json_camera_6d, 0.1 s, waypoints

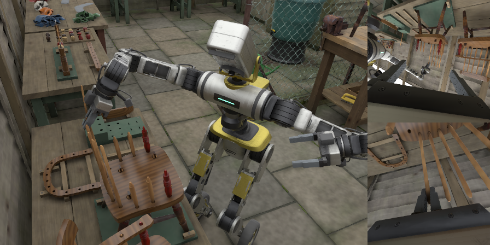R -320 6 983, -54 78 31, 38 55 -74, 9. L 352 91 945, -93 14 34, -21 56 -80, 110. Base. Camera 1089, 3 -81 -58
{"right": {"position": [-0.320, 0.006, 0.983], "rotation": [0.750, 0.285, 0.597, 0.381, 0.552, -0.742], "gripper": 0.009}, "left": {"position": [0.352, 0.091, 0.945], "rotation": [0.306, 0.813, 0.495, -0.209, 0.564, -0.799], "gripper": 0.110}, "base": [0.000, 0.000, 0.000]}

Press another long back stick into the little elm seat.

{"right": {"position": [-0.320, 0.006, 0.983], "rotation": [0.742, 0.296, 0.601, 0.383, 0.549, -0.743], "gripper": 0.026}, "left": {"position": [0.352, 0.092, 0.945], "rotation": [0.312, 0.809, 0.499, -0.204, 0.570, -0.796], "gripper": 0.110}, "base": [0.000, 0.000, 0.000]}
